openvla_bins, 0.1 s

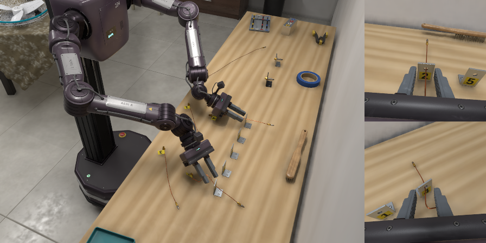R 98 194 1114, 49 87 -5, -79 41 -45, 31. L 253 -23 1364, 87 49 -2, -37 63 -69, 32. Base. Camera 951, 0 -74 -68

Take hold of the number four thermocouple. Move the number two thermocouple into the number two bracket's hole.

128 128 128 128 128 128 65 128 128 128 128 128 128 67 128 128 128
